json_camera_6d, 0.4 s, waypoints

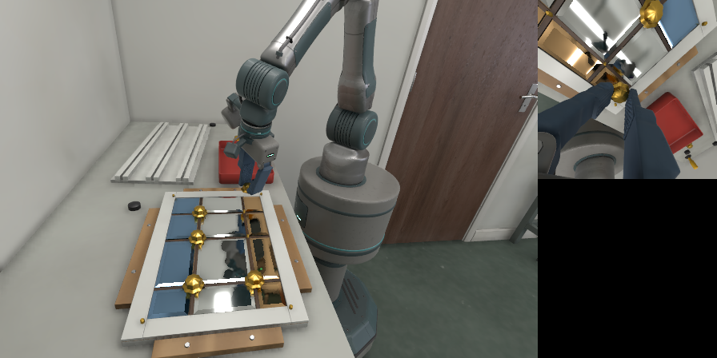R -54 6 679, -17 73 66, -60 -61 52, 23. Base. Camera 405, 8 -88 -48
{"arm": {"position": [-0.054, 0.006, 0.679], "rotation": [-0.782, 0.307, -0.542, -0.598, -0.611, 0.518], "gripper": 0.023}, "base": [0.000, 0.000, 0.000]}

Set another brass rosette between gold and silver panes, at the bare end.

{"arm": {"position": [-0.050, 0.030, 0.659], "rotation": [-0.655, 0.376, -0.655, -0.727, -0.548, 0.413], "gripper": 0.018}, "base": [0.000, 0.000, 0.000]}
